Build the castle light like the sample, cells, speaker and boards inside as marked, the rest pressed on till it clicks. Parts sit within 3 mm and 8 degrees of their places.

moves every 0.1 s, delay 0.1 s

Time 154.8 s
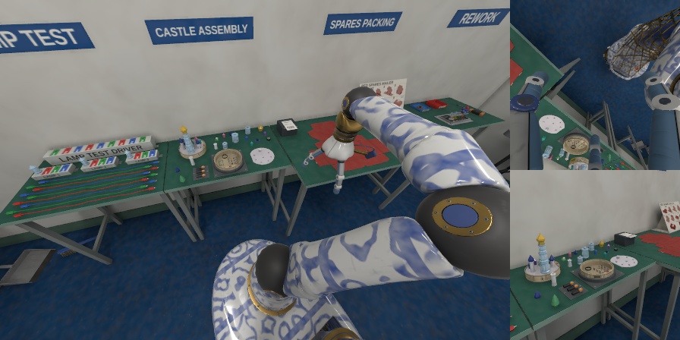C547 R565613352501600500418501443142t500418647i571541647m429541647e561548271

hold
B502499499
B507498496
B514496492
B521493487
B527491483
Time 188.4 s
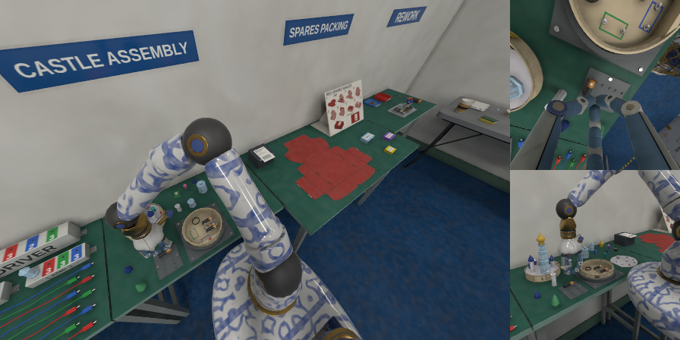C547 R412667305501600500552500414004t500490647i508505646m491505646e475556319

R499500499
hold
hold
Rt500493499m501500500
hold
Rt500493499
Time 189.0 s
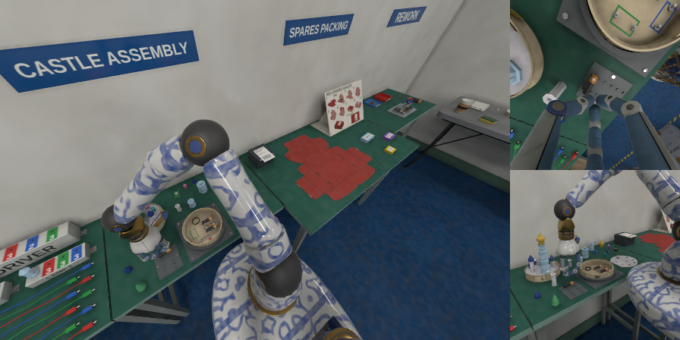C547 R410668304500600500558500419005t500489646i508505646m491505646e474556319

Rt500490501
Rt500490501
hold
hold
hold
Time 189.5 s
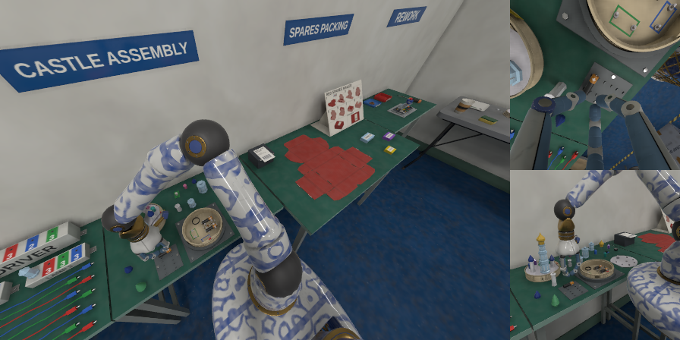C547 R410668304500600500558500419014t500475647i508505646m492505646e474556319

hold
R500509500
R500519501
R500525501
R500527500e487515506
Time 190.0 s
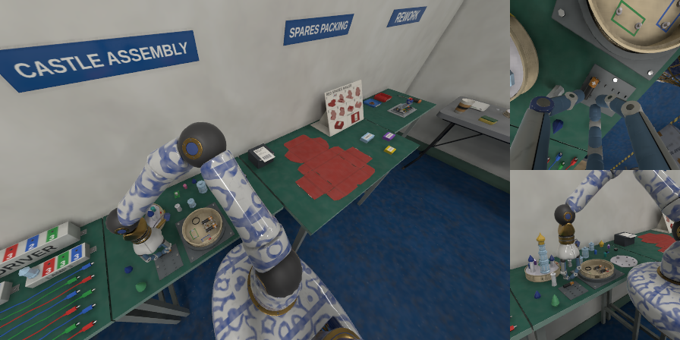C547 R410673304500600500558500419015t500474647i508505646m492505646e472558320

R500523499500501500500e489513506
R500515500
R500507500
R501502500
Rm499500501
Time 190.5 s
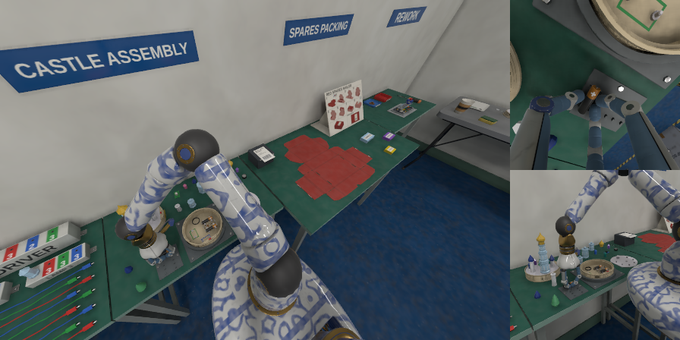C547 R410682304500600500558500418014t500474647i508505646m492505646e467564323

Ri501500501m499501501
Ri502500502
Rm498502502
Ri503501502
Rm498503502
Rt500503500i497498500m503499500
Rt500505500i496497500m505497500
Rt500505500
Rt500501500i498499499m502499499
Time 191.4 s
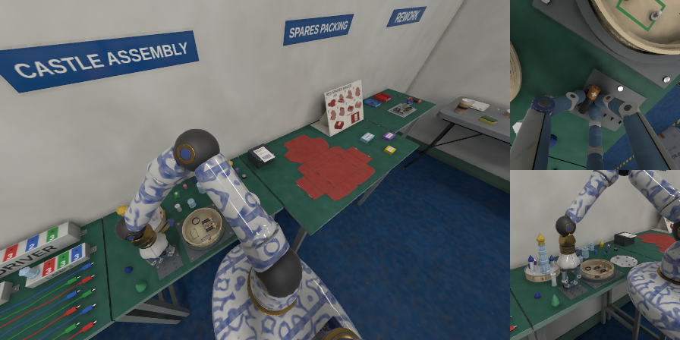C547 R410682304500600500558500418011t500476647i507504647m493504647e467564322

Rt500507497i490495493m510495493
Rt500514493i481490486m519490486
Rt500520490i476486480m524486480
Ri476487481m523487481
Rm523487482
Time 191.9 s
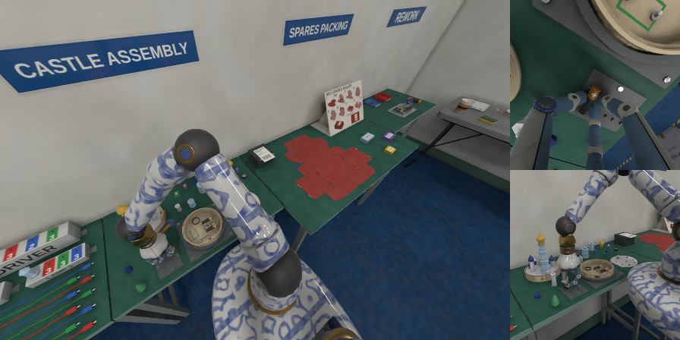C547 R410682304500600500558500418006t500478646i505502646m495502646e467564322

Ri477487482
R500499500
R500491501500503500500
R501482502500509500500
R507477506500521500500
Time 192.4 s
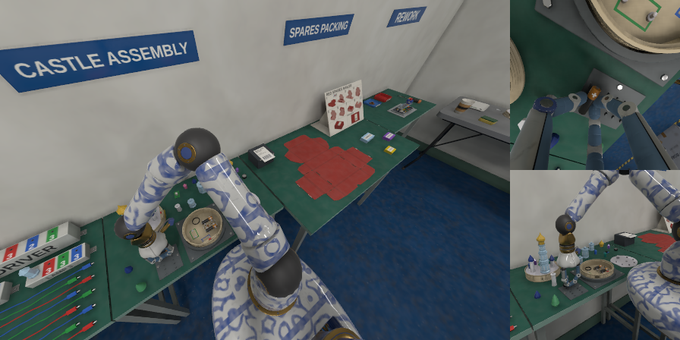C547 R411680304500600500554500416006t500478646i505502646m495502646e468563322

R512475511500534499500
R516479515500541499500
R518485517500542500500
R518490517500543500500
R518492517500544499500
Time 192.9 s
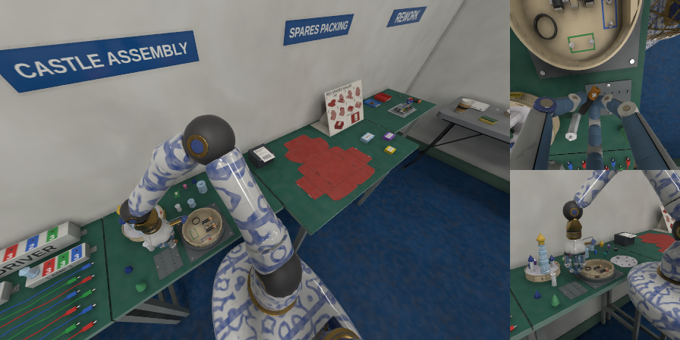C547 R418669311500600500488500401006t500478646i505502646m495502646e478552316

R517494517500543499500
R517496516500542499500
R518498516500543500500
R518498517500543500500
R517499517500543499500
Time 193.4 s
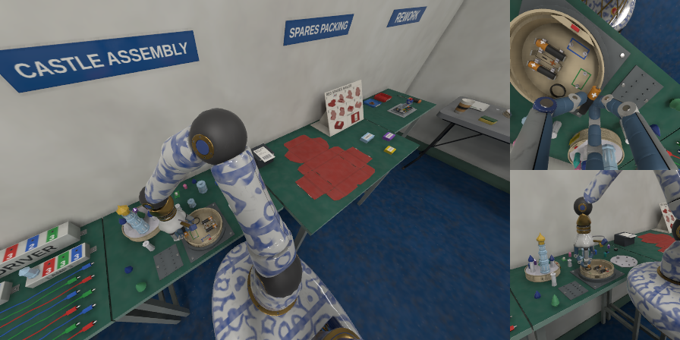C547 R428666321500600500418500443006t500478646i505502646m495502646e484546310

R517500517500543499500
R518501517500543500500
R519502517500543500500
R519504518500543499500
R519507518501543499500
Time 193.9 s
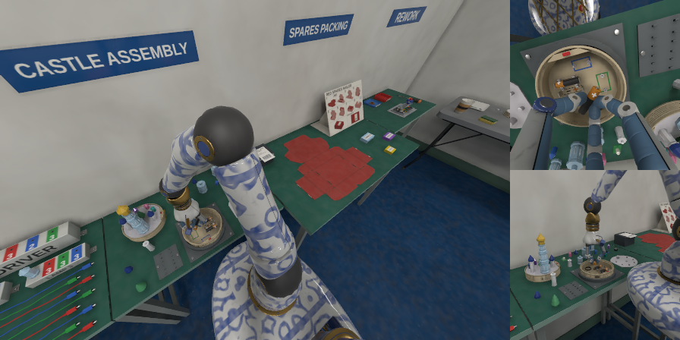C547 R438667330500600500403500523006t500478646i505502646m495502646e487543307

R518511517501540500500
R517513516500536500500
R512514512500528500500
R507513506500519500500
R503508502501509500500
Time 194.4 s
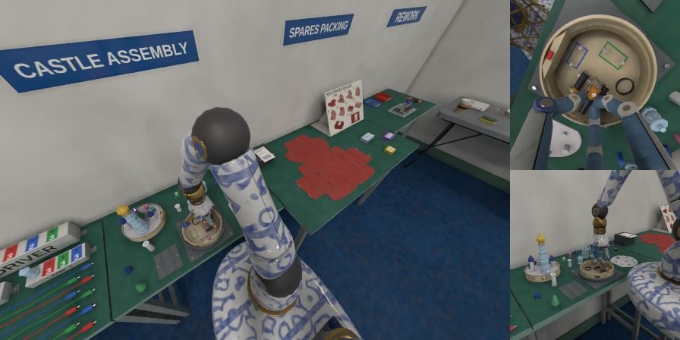C547 R447674338500600500437500578006t500478646i505502646m495502646e485545309

hold
hold
hold
hold
R500503498
R499506497499500500500
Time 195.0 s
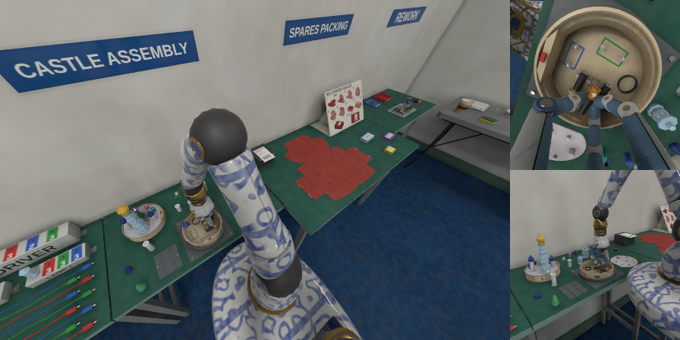C547 R447675339500600501441499581006t500478646i505502646m495502646e484545309

R499507499
R500506500
hold
hold
hold
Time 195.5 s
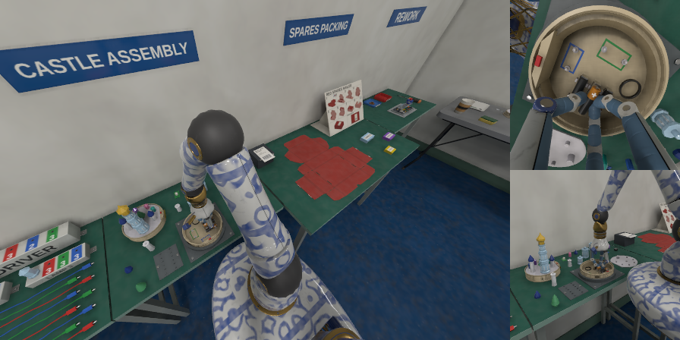C547 R447678338500600500441500581006t500478646i505502646m495502646e483547311

R500501500t500516493i480489485m520489485
Rt500510496i493497493m507497493
Rt500502500i508506500m491506500
R500498501t500499501i514509501m486509501
R500491501
R500485500i512507502m488507502
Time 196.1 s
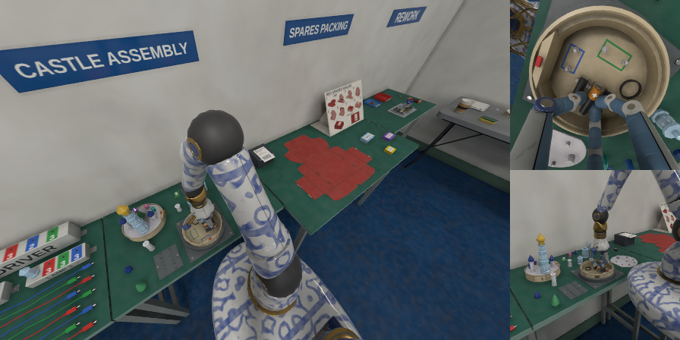C547 R447678338500600500441500581013t500478646i509505644m490505644e483547311

R500489500i505503501m495503501
hold
hold
Ri499500500m501500500
Rt500503500i497499500m503499500
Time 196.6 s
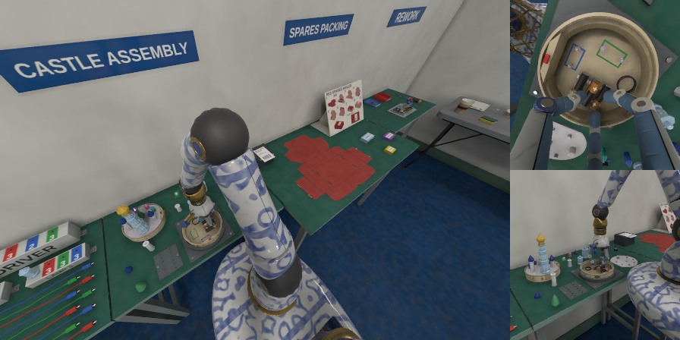C547 R447674338500600500441500581030t500477647i520512647m480512647e485545309

R501500499t500505500i495497500m505497500
R502500497t500505500
R503500496t500505500i495497500m505497500
R503500496t500505500i495497500m505497500
R503500496t500505500i495497500m505497500
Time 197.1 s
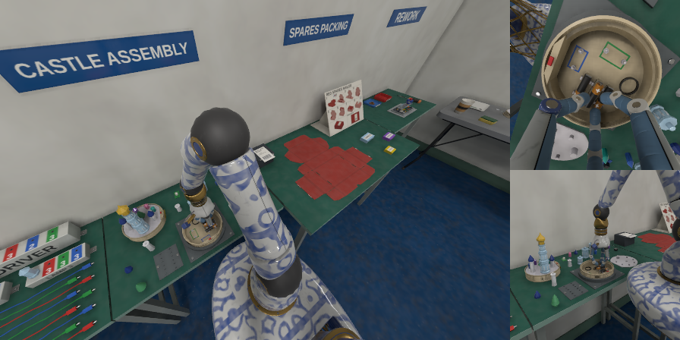C547 R448674337500600500441500581016t500484647i514508647m486508647e485544308

R503500496t500505500i495497500m505497500
R502500497t500505500i495497500m505497500
R501500498t500505500i495497500m505497500
R500503499t500505500i495497500m505497500
R500506500t500505500i495497500m505497500
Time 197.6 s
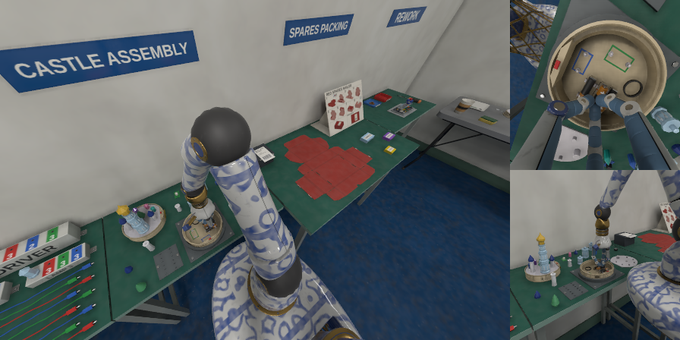C547 R449674335500600500441500581002t500491647i508505647m492505647e486544307

R500508501t500505498i493496496m507496496
R501509500t500511494i486492491m514492491
R501510500t500506497i493497496m507497496
R500511500m506497498
R500511500
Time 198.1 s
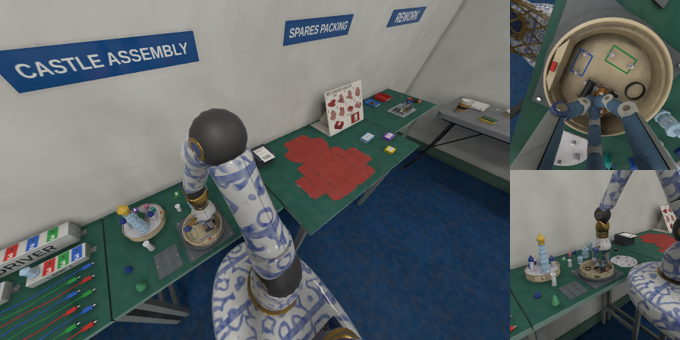C547 R449677335500600500441500581000t500492647i506502646m494502646e484545309

R500512500i495498498m505498498
R500514500t500505497
R501516500
Rm505499499
R501516499m504499499
hold
Ri495500499
R502512500t500505498i496500500
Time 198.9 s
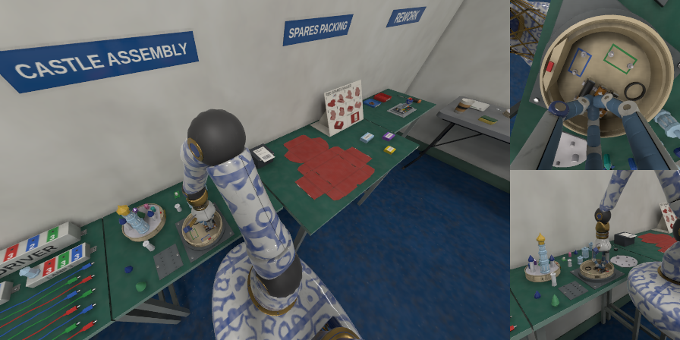C547 R448678336499600501441499581000t500491647i506501645m493501645e483546310

R503498501t500495500i505505502m496504502
R504481506499501499500t500478500i520514503m480513503
R510471521500503499500t500471500i529518501m471517501
R518471536500505499500t500472499i526516500m473516500
R523479546499507500500t500485499m484510499
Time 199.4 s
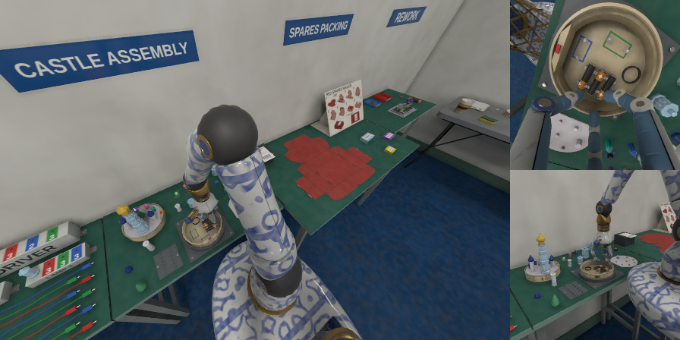C547 R452669342500600500444500583044t500468648i526514648m474514648e489543307

R525485551500508500500
R526490552500508500500
R526493553500509500500
R527496554500509499500
R527498553501508499500t500501500i499499500m501500500
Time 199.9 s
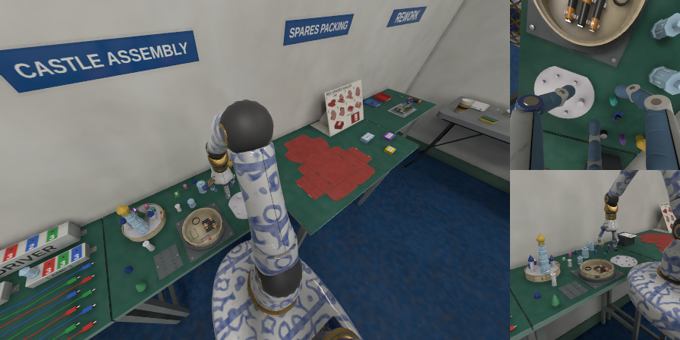C547 R467662370500600499458501591068t500458647i537521647m464520647e496545315

R526500553501508500500
R526502553501508500500
R525505550501507500500e510522529
R522507544501506500500
R516510532501504500500
